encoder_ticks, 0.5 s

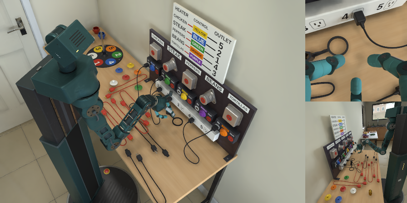R joints -59 6 128 11 -75 131, 333 371 154, 52 26 -81, 20 -96 -17, 40, tips 0 -28 153, 25 14 152, -24 14 153. Torso joints 675. Base. Camera 603 -570 1308, -25 63 -73, 92 38 1
1377,2117,3501,2175,1189,3534,40,0,-28,153,25,14,152,-24,14,153,675,0,0,2048

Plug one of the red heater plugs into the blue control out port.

983,2185,3371,1738,987,3699,40,0,-28,153,25,15,152,-23,14,153,675,0,0,2048
